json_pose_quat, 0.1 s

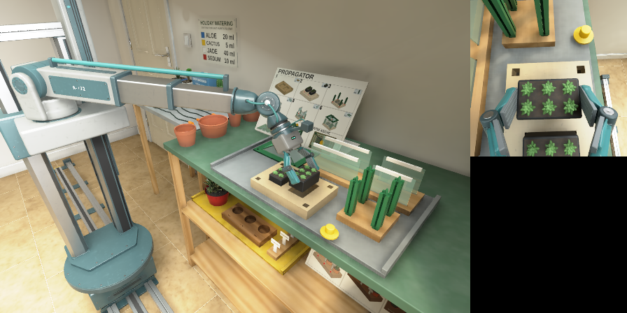R 842 445 911, 65 -1 -76, 0 -100 0, 79. Base. Camera 1199 -114 1343, -67 56 -49, 66 75 -4
{"arm": {"position": [0.842, 0.445, 0.911], "rotation": [0.003, 0.938, -0.001, 0.346], "gripper": 0.079}, "base": [0.000, 0.000, 0.000]}

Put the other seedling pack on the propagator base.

{"arm": {"position": [0.842, 0.445, 0.908], "rotation": [0.003, 0.938, -0.002, 0.347], "gripper": 0.070}}
